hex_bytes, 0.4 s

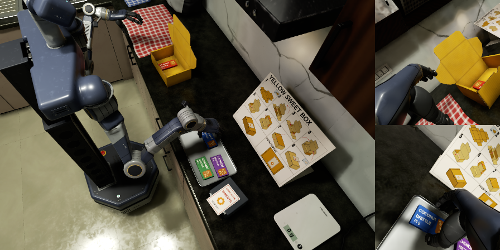R 100 1014 605, 0 100 0, 93 0 38, 63, tips 15 8 124, 21 86 126, 4 85 125, -12 86 122, -28 88 109. L -307 874 1214, 61 79 -1, -79 61 1, 96, tips 15 12 123, 21 -105 124, 4 -106 126, -13 -107 122, -28 -105 102. Base. Camera 1067, 0 84 54, 100 0 0

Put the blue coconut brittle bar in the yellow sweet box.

7C1820948800800800584800800800800800800800800800800800800800800800800800800800800800000800800800800800800800800800800800800800800800800800800
